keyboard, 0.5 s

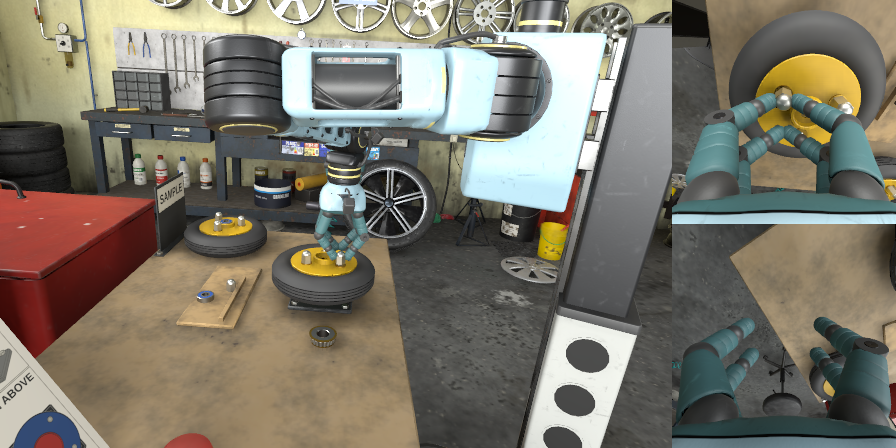R 36 256 1047, 0 100 0, -49 0 -87, 58, tips 18 -37 131, 19 37 131, -19 37 131, -19 -37 131. L 23 321 759, 0 100 0, -100 0 -10, 11, tips 19 13 130, 19 -14 130, -19 -5 127, -19 5 127. Base. Camera 426, 2 34 94, 100 -5 0

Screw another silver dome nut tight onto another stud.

L> d16 s12 e62 x11 thumb 0 6 5 index 0 -8 8 middle 0 -9 9 ring 0 8 10
